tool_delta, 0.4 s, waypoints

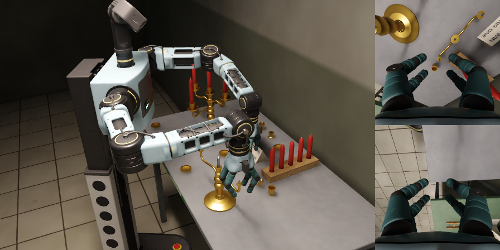R 105 755 923, 0 100 1, 95 0 31, 32, tips 19 -24 131, 19 24 131, -19 25 131, -19 -24 131. L 190 884 1312, -1 100 0, 50 1 87, 40, tips 19 28 131, 19 -28 131, -19 -28 130, -19 27 130. Base. Camera 1828, -3 50 87, 100 7 0

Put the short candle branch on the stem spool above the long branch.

R500500500500500500499i500501500m500500500r500500500 L522565586498500564500t500501500i500500500m500500500r500500500 B500500500
